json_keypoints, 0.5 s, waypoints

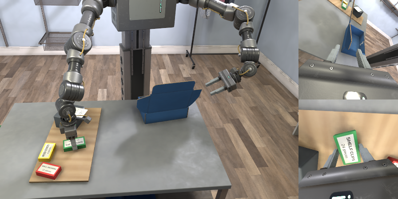R 590 -503 34, 0 4 -100, 100 -1 0, 63. L 570 209 200, -18 -85 -49, -96 5 26, 52. Base. Camera 1484 -458 876, -77 28 -57, 32 95 4
{"right": {"points": [590.4, -506.8, 154.1, 548.9, -502.4, 34.3, 631.5, -502.8, 34.1]}, "left": {"points": [591.8, 311.8, 258.7, 535.6, 211.2, 209.5, 605.1, 207.3, 190.8]}, "base": [0.0, 0.0, 0.000]}

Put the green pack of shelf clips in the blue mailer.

{"right": {"points": [589.9, -507.0, 153.9, 551.4, -502.6, 34.1, 627.9, -503.0, 33.9]}, "left": {"points": [591.9, 312.0, 258.4, 535.7, 211.4, 209.2, 605.3, 207.6, 190.5]}, "base": [0.1, 0.0, 0.000]}
